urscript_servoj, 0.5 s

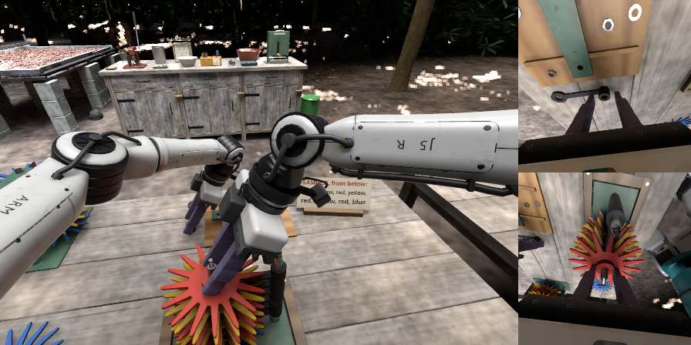R joints 109 -1 -104 84 -48 57 132, 343 184 184, -25 43 -87, -86 -51 0, 38. L joints 88 25 -116 47 -91 94 -38, 547 395 29, -26 43 -87, -86 -51 0, 46. Torso joints 323. Base. Camera 153 32 531, 78 29 -55, 35 -94 0
servoj([1.8951, -0.0196, -1.8090, 1.4730, -0.8292, 0.9925, 2.3026]) # right
rq_move(179) # right
servoj([1.5414, 0.4401, -2.0189, 0.8132, -1.5920, 1.6339, -0.6621]) # left
rq_move(164) # left
set_torso([0.323])
set_base([0.000, 0.000, 0.0000])

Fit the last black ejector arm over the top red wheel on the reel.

servoj([1.8924, -0.0215, -1.8066, 1.4669, -0.8278, 0.9991, 2.2936]) # right
rq_move(143) # right
servoj([1.5337, 0.4380, -2.0197, 0.8119, -1.5947, 1.6257, -0.6567]) # left
rq_move(224) # left
set_base([0.000, 0.000, 0.0004])
